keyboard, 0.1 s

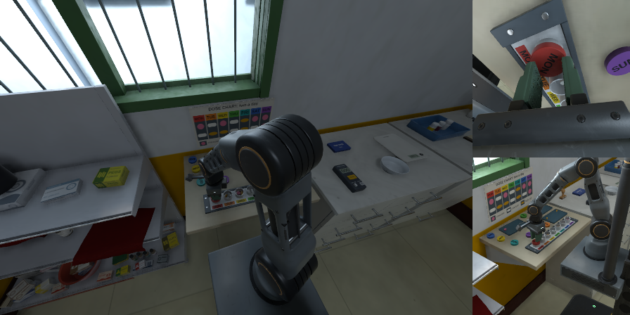R -85 594 356, 0 100 0, -5 0 100, 28. Base. Camera 649, 0 72 69, 100 0 0

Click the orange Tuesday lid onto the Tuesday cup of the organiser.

> d16 r2 w12 q1 z27
